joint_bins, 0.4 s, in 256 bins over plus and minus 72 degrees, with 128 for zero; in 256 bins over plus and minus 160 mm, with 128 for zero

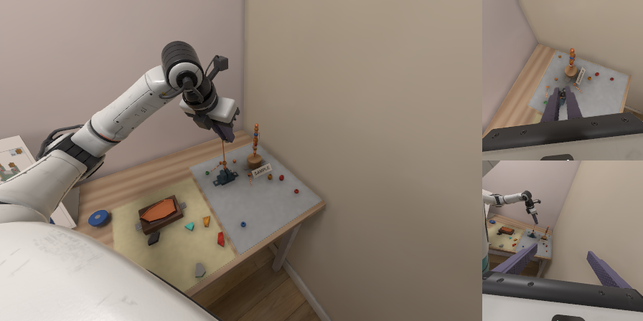R joints -5 71 82 120 -49 94 -17, 279 -334 488, 67 66 -34, 74 -62 26, 128. L joints 57 52 -36 118 -121 103 46, 520 283 208, 50 1 -87, 2 -100 0, 15. Torso joints 346. Base. Head 28 43. Camera 144 39 519, 65 34 -68, 46 -89 0

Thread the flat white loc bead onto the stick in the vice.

128 128 128 128 128 128 128 255 128 131 130 125 129 127 124 23 128 128 128 128 128 128
